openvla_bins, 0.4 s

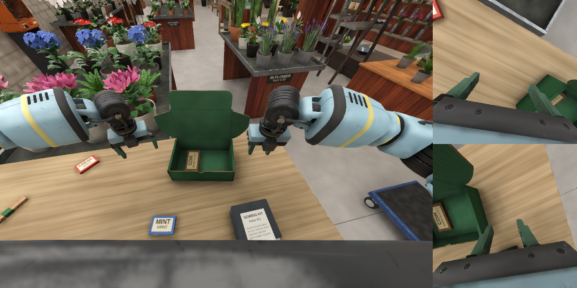R 150 25 508, -1 53 85, 100 2 0, 51. L -295 23 560, -6 59 80, 90 -31 30, 106. Base. Head 0 50. Camera 549, 0 -64 -77

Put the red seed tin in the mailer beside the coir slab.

128 128 128 128 128 128 117 43 139 138 137 91 93 244 128 128 128 128 128
